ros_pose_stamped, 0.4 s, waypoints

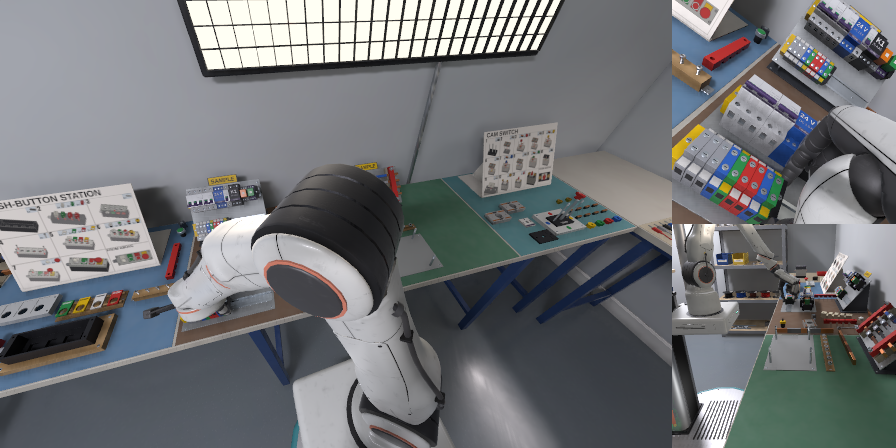R 468 335 893, 0 3 -100, 100 -6 0, 25, tips 21 34 177, 21 96 177, 9 64 89, -14 61 80, -32 59 72. Base. Head -19 45. Camera 18 132 1587, 67 -23 -71, -32 -95 0
pose: {position: {x: 0.4685, y: 0.3352, z: 0.8928}, orientation: {x: -0.728, y: -0.686, z: -0.011, w: 0.012}}
gripper: {position: 0.0249}
thumb: {thumb_x: 0.0206, thumb_y: 0.0336, thumb_z: 0.1768}
index: {index_x: 0.0208, index_y: 0.0960, index_z: 0.1774}
middle: {middle_x: 0.0093, middle_y: 0.0635, middle_z: 0.0894}
ring: {ring_x: -0.0144, ring_y: 0.0612, ring_z: 0.0796}
little: {little_x: -0.0316, little_y: 0.0592, little_z: 0.0722}
base: {forward: 0.0000, left: 0.0000, turn_left: 0.000}
head: {pan: -0.329, tilt: 0.784}

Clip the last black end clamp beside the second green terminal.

pose: {position: {x: 0.4687, y: 0.3348, z: 0.8920}, orientation: {x: -0.729, y: -0.684, z: -0.010, w: 0.013}}
gripper: {position: 0.0286}
thumb: {thumb_x: 0.0207, thumb_y: 0.0306, thumb_z: 0.1770}
index: {index_x: 0.0209, index_y: 0.0995, index_z: 0.1777}
middle: {middle_x: 0.0093, middle_y: 0.0636, middle_z: 0.0896}
ring: {ring_x: -0.0146, ring_y: 0.0615, ring_z: 0.0794}
little: {little_x: -0.0310, little_y: 0.0591, little_z: 0.0720}
base: {forward: 0.0000, left: 0.0001, turn_left: 0.000}
head: {pan: -0.327, tilt: 0.784}
